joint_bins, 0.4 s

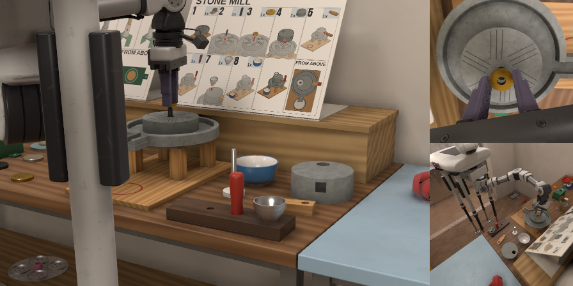R joints -44 103 87 80 77 95 52, 824 33 174, 0 0 -100, -100 -3 0, 30. Torso joints 572. Camera -526 -517 435, 92 30 -24, 31 -95 -1

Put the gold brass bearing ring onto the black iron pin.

128 124 131 131 131 124 127 1 128
